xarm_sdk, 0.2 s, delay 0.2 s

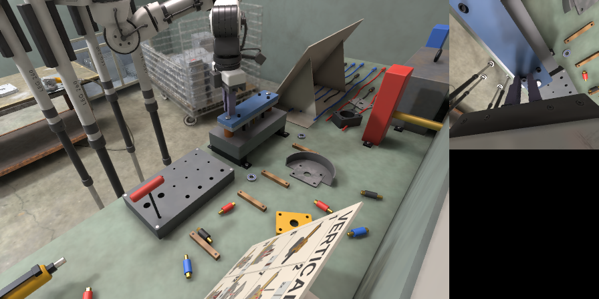R 660 -51 994, 0 0 -100, 79 -61 0, 14. Base. Camera 966 -596 1343, -41 67 -62, 87 48 -5
arm.set_servo_cartesian([660.4, -51.2, 993.7, -179.8, 0.0, 52.1])
arm.set_gripper_position(111)
base.move(0.0, 0.0, 0.0)

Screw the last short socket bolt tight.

arm.set_servo_cartesian([660.3, -51.0, 994.1, -179.8, -0.1, 42.7])
arm.set_gripper_position(3)
